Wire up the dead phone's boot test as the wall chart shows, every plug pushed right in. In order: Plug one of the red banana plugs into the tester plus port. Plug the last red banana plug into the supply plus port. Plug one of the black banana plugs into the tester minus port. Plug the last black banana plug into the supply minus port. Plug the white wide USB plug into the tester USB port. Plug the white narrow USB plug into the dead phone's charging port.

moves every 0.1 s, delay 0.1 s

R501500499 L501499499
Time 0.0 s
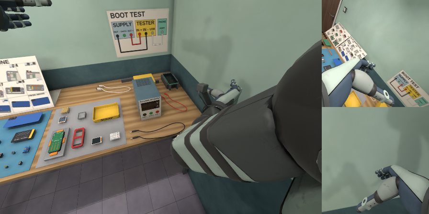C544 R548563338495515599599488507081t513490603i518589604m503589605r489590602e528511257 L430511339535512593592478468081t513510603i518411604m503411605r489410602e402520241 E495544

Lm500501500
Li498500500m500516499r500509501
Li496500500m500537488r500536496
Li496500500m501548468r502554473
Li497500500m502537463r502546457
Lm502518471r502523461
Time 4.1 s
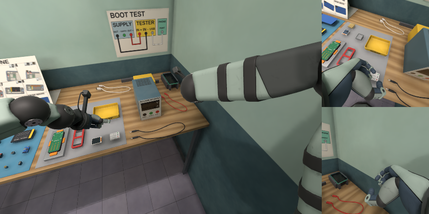C544 R533581367473570567582480553015t514520590i514559592m505537563r492534556e553514276 L446610337573561531568443454015t514480590i514441592m505463563r491466556e389547260 E495544

L504535498496510501500
L504525498497507501500
L503516499498504500500
L502508499499502500500
hold
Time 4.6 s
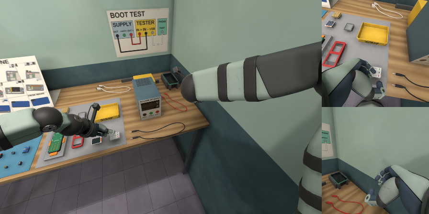C544 R533581367473570567582481553015t514520590i514559592m505537563r492534556e553514276 L448625337576563516561440448015t514480590i514441592m505463563r491466556e389553265 E495544

hold
L501499499500500500500
hold
hold
R502499499
R502499498
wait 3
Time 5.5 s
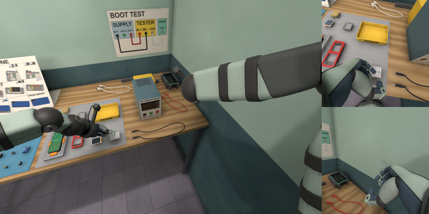C544 R534580367473570567582480553015t514520590i514559592m505537563r492534556e553514276 L448625337576563516561440448015t514480590i514441592m505463563r491466556e389554265 E495544

R501498499 L501497499
R501492499e501494503 L501492499e500496502
R501484499e501486503 L501484499e500488502
R501478499e500480502 L501478499e500481502
R501474499e500478499 L500473499e501476501
R501474499e501478499 L500474499e501477501
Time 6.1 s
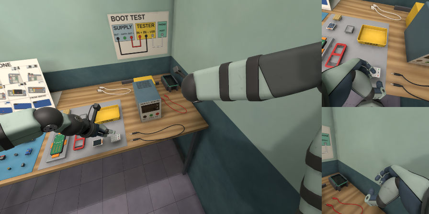C544 R534580367473570567582481553015t514520590i514559592m505537563r492534556e554514275 L448624337576563516561440448015t514480590i514441592m505463563r491466556e389554265 E495544

R501477499e500480501 L501477499e501479502
R501478499e500480501 L501478499e501479502
R501479499e500480501 L501478499e501479502
R501480499e500480502 L501479499e501480502
R501479498e500480502 L501479499e501480502
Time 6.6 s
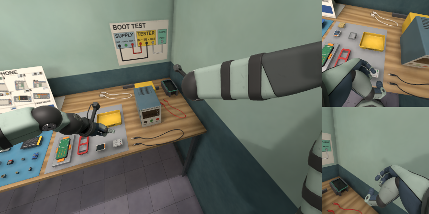C544 R534579367473570567582480553015t514520590i514559592m505537563r492534556e554514275 L448623337576563516561440448015t514480590i514441592m505463563r491466556e389554265 E495544

R501479499e500480502 L501478499e501479502
R501479499e500480502 L501478499e501479502
R501481499e499480503 L501481499e501480502
R501486499e498483504 L501486499e501483503
R501493499e498491504
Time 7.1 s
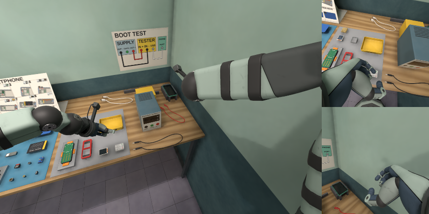C544 R534579367473570567582481553015t514520590i514559592m505537563r492534556e554514275 L448624337576563516561440448015t514480590i514441592m505463563r491466556e389554265 E495544

hold
hold
hold
hold
hold
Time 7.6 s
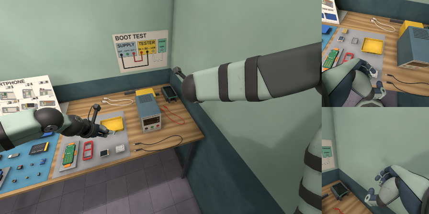C544 R534581367473570567582481553015t514520590i514559592m505537563r492534556e554514276 L448625337576563516561440448015t514480590i514441592m505463563r491466556e389554265 E495544

B502503497
B507509492
B514517485
B520525479
B525532473
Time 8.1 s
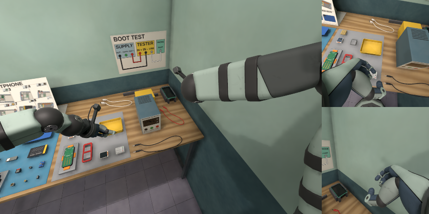C544 R533580367473569567582481553015t514520590i514559592m505537563r492534556e552515277 L447625337575564516561440448015t514480590i514441592m505463563r491466556e388555267 E495544

B530537467
B534542463
B538547458
B541550455
B544552453
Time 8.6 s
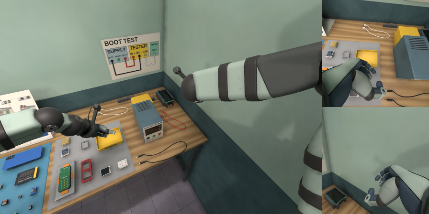C544 R534581367473570567582481553015t514520590i514559592m505537563r492534556e553514276 L448625337576563516561440448015t514480590i514441592m505463563r491466556e389554266 E495544

R500500500 B545554452
B546555451
B545554452
B544553453
B542551454
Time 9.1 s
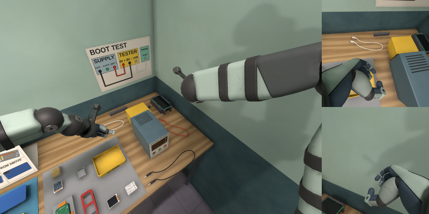C544 R534581367474570567582480553015t514520590i514559592m505537563r492534556e554514276 L448625337576563516561440448015t514480590i514441592m505463563r491466556e390554265 E495544

B540548457
B535543462
B531538466
B526532471
B521526477
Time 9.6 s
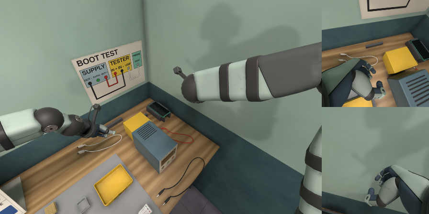C544 R534581367474570567582480553015t514520590i514559592m505537563r492534556e555514275 L448625336576563516561440448015t514480590i514441592m505463563r491466556e390554265 E495544

B515519483
B509512490
hold
hold
hold
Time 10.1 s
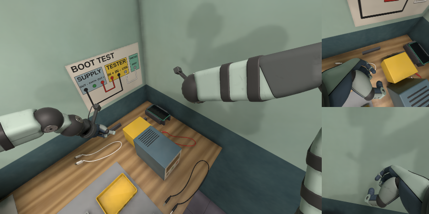C544 R534581366473570567582480553015t514520590i514559592m505537563r492534556e555514275 L448625336576563516561440448015t514480590i514441592m505463563r491466556e390554265 E495544

hold
hold
hold
hold
hold
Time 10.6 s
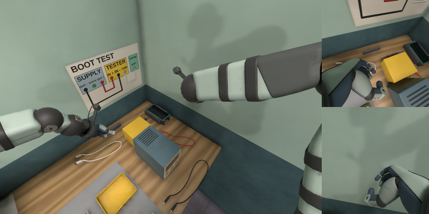C544 R534581367473570567582481553015t514520590i514559592m505537563r492534556e554514276 L448625337576563516561440448015t514480590i514441592m505463563r491466556e389554265 E495544

hold
hold
hold
E504510
E513532
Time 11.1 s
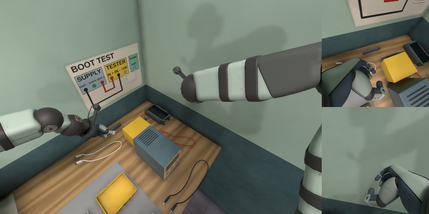C544 R534581367473570567582480553015t514520590i514559592m505537563r492534556e554514276 L448625337576563516561440448015t514480590i514441592m505463563r491466556e389554265 E495544

E523555
E527565
E522553
hold
hold
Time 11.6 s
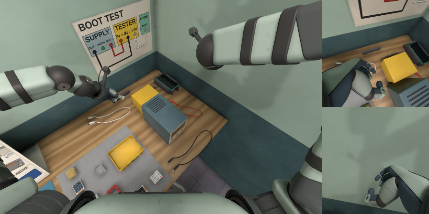C558 R548576366480570569587481545015t514520590i514559592m505537563r492534556e558509273 L459620345577563508556440442015t514480590i514441592m505463563r491466556e393549280 E500557

hold
hold
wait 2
R500502498500498500500t500499500
R499504497500495500500t500496500i500504500
R499508497499490500500t499492501i499508500
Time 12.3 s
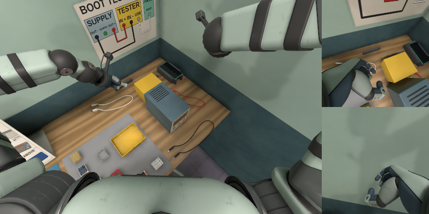C561 R550575366481570569588480544015t514520590i514559592m505537563r492534556e559508273 L461619346577563507554440441015t514480590i514441592m505463563r491466556e394548282 E501560

R499512496499485500500t498490501i499510500
R498517495499480500500t499488504i499511504
R496520494499477500500t499488508i499511508
R495522494499475501500t500488511i499512511
R494523494499474501500t501489510i500511509
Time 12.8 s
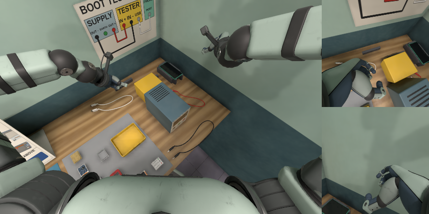C561 R548582364462571560571481568036t512506594i513573596m505537563r492534556e574511272 L461619346577563507554440441015t514480590i514441592m505463563r491466556e394548282 E501560

R493525494499473500500t501490506i500508506
R493527494499473500500t501492502i501506502
R492530494500473500500t500495499i501505499 L500501499
R491532493500473500500t500497499 L501504500
R491534493500473500500 L503510502
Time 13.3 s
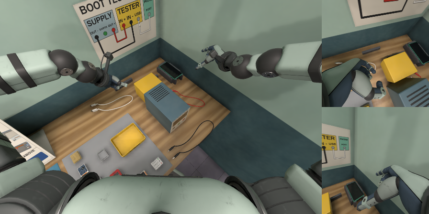C561 R542596360439572534532483593058t513491604i513587605m505537563r492534556e596525274 L461619346577563507554440441015t514480590i514441592m505463563r491466556e394549283 E501560

R491536493500473501500t500499500 L504516503
R490537492501473501500 L505524505
R488539491501472501500 L507530506
R486540491502473501500 L508535507
R484541491502473501500 L509538508
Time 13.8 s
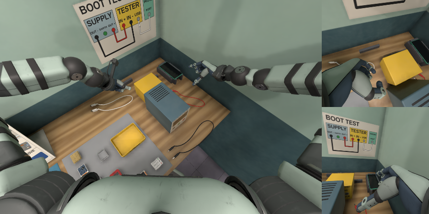C561 R537615356429571502484481597059t513490603i513586605m505537563r492534556e600542284 L464630349577564506554440441015t514480590i514441592m505463563r491466556e397553288 E501560

R483541491502475501500 L509536508
R483541490501477501500 L508534506
R485540490501481501500 L507530505500500500500
R486538490501485500500 L507527504
R488535491501491500500 L506521504
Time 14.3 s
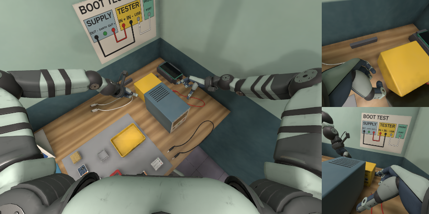C561 R529638350434570474445478581059t513490603i513586605m505537563r492534556e593564296 L468648353577564506554440441015t514480590i514441592m505463563r491466556e404562296 E501560

R490531492500496500500 L505515503
R493524494 L503508502
R495518494500500500500 L502504500
R498510496 L500501499
R498505497 L500500499
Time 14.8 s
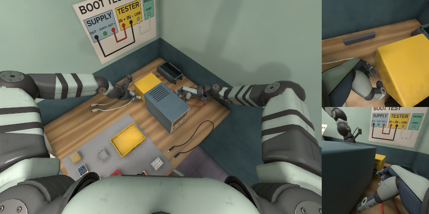C561 R524653347436570468438478575059t513490603i513586605m505537563r492534556e587578299 L470656355577564506554440441015t514480590i514441592m505463563r491466556e408567299 E501560

R499501499
hold
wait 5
R499499499 L500498498
hold
hold
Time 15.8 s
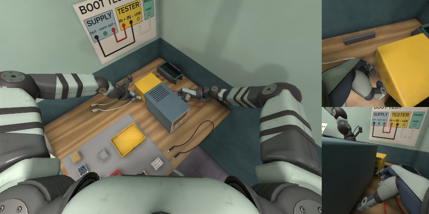C561 R524654347436570468438478576059t513490603i513586605m505537563r492534556e587579299 L470656355577564506554440441015t514480590i514441592m505463563r491466556e408567299 E501560

R500499498
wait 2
R499499498 L501499500
R497499497500499500500 L503499501
R495499495500498500500 L505500503
R494499493 L507500505
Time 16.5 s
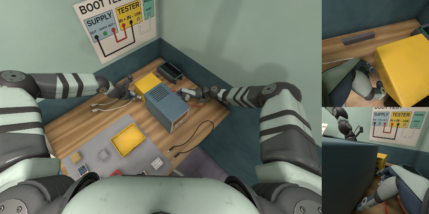C561 R523654346436570468438478575059t513490603i513586605m505537563r492534556e587579300 L471656355577564506554440441015t514480590i514441592m505463563r491466556e408567299 E501560

R494499493500499500500 L508499507
R494499493500499500500 L509499507
R494499494 L511499509
R495500495 L514499512t502501501
R494501494 L517499513
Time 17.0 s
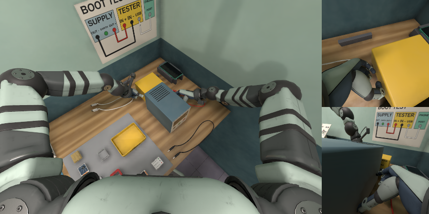C560 R520654344437570467437478574060t511489603i512586605m505537563r492534556e586578301 L475656359577564506555440442014t512479589i514441591m505463563r491466556e413567302 E501560

R493501493i501505498 L518498512t504501502
R491501491t503501501i502505499 L517497512
R489502489t505501501i503506498 L516497511t505502503
R489502489i504506498 L513497508i500499501
R489503489t508501501i506506499 L510497507t506502502e509505504
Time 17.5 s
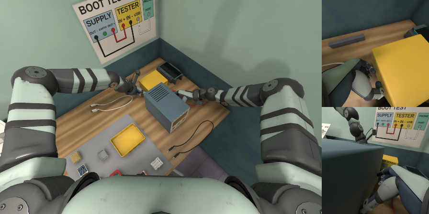C561 R518654342437571468437478575060t507489602i509588604m505537563r492534556e585576300 L479657363576564506555440442014t512479590i514442591m505463563r491466556e418568305 E501560

Rt510501501i507505499 Lt506503501i500499501e505504502
R489502490t511502501i508504499 L501497501
Rt512501501i508504499
Rt514502501i509503500
R490501491t515502502 Li500501499
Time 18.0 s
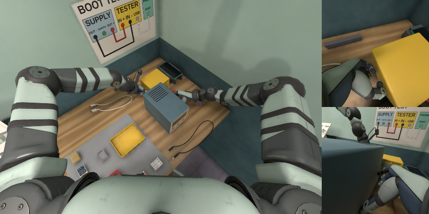C561 R518653341437571468437478574062t507489602i511591602m505537563r492534556e584574300 L481656364577564506555440442016t514480591i514441592m505463563r491466556e419569304 E501560

Rt515502502i508501501
Rt516503501 Lt505501500
Ri507499500
Rt515503501i506498501 Lt505500500
R493499493500499501500t514502501
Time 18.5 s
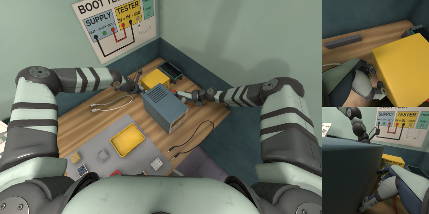C561 R517654340437571467437478574063t512489603i515592603m505537563r492534556e585575300 L481656364577564506555440441016t514481591i514442591m505463563r491466556e419569304 E501560

Rt514503501i504497501 Lt504500500
Rt513503501i503495502
Ri503494502
Ri502492503
Rt512504501i502491503
Rt511504501i501489503 Lt503500500
Ri501488503
Rt511505502i501487504
Ri501486504
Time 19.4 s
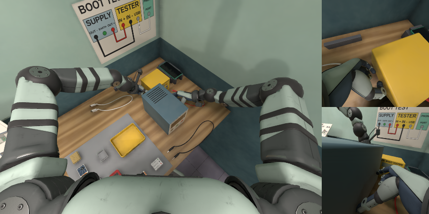C561 R517654341437571468437477574063t513488603i514589603m505537563r492534556e585575300 L481656364577564506554440441015t514480591i514442591m505463563r491466556e420569305 E501560

Rt511506502 Lt503499500
Ri502487503
Rt510506502i502489502
hold
Rt510507502
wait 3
Rt509508502
hold
Lt503500500
hold
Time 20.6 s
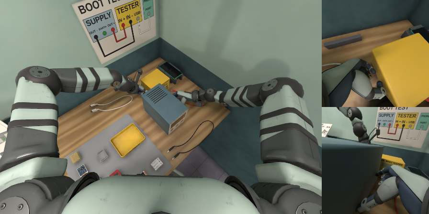C561 R517654341437571468437477574059t513488603i513584605m505537563r492534556e585575300 L481656364577564506554440441015t514480591i514442591m505463563r491466556e420569305 E501560

hold
hold
Rt509509503
Rt508509503
Ri503491502
R494500494
Lt502500500
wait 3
Rt507508502 Lt503500500
hold
hold
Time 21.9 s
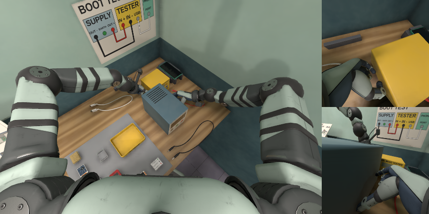C561 R517654341437571468437477574058t513489603i513583605m505537563r492534556e585575300 L482656364577564506554440441015t514480590i514442591m505463563r491466556e419569305 E501560

hold
hold
Rt507509503
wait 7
Rt506509502
hold
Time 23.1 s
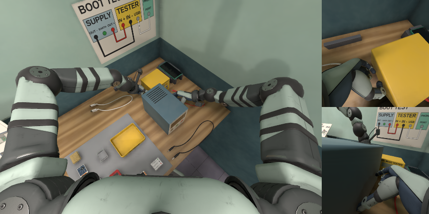C561 R517654341437571468437477574058t513490603i513583605m505537563r492534556e585575300 L482656364577564506554440441015t514480590i514442591m505463563r491466556e420569305 E501560

Lt504501500
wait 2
Rt506509503
Ri504491502
hold
Lt503500501
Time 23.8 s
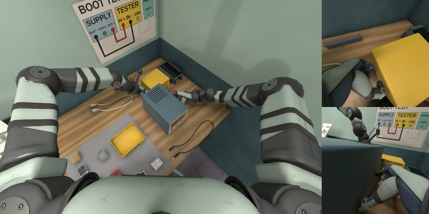C561 R517654341437571468437478574058t513490603i513583605m505537563r492534556e585575300 L482656364577564506554440441015t514480590i514442591m505463563r491466556e420569305 E501560

Rt506508502
hold
hold
Rt506508502
hold
hold
Rt506507502
hold
hold
hold
hold
Rt505507502 Lt502500500
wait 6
Lt503500500
hold
hold
hold
hold
Rt505507501
Rt505506501
hold
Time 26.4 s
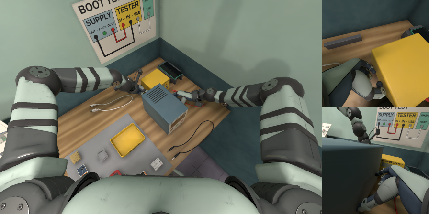C561 R517654341437571468437478574058t513490603i513583605m505537563r492534556e585575300 L482656364577564506554440441015t514480590i514442591m505463563r491466556e420569305 E501560

Rt505505501
Rt505503500i503491502
hold
R493500493t505503500 L500498501
R492500492 L502498503
R490500490t506503501 L504498505
R488501489 L507498507
R486501487t508504501 L509498509
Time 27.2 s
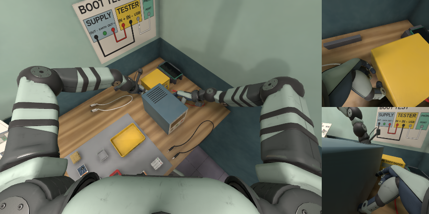C561 R517654341437571468437478574057t510490602i511583605m505537563r492534556e585574301 L482656365577564506555440441015t513480590i514442591m505463563r491466556e420569305 E501560

R485502486t510504501i506492502 L511497510t505501501i500499501
R484502485t511503501 L513497510
R484502484t512503501 L513497509t505502502
R484502484t513502501i507492502 L512497508
R485502485 L508497506t505502502
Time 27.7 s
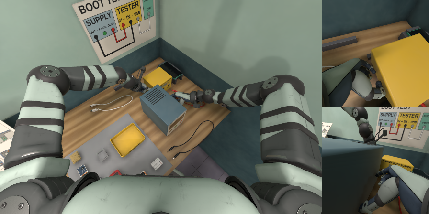C561 R514653338437571468437478574056t509491603i511582605m505537563r492534556e584573301 L486656368577564506555440442014t514479589i514441591m505463563r491466556e425570307 E501560

R486501486t514502500 L504497502
Rt514502500 L501497500
R491500491 L498497497t505502502
R495500494t514502500 L495497495t504502502
R500499498t511502500 L493497493t503502501
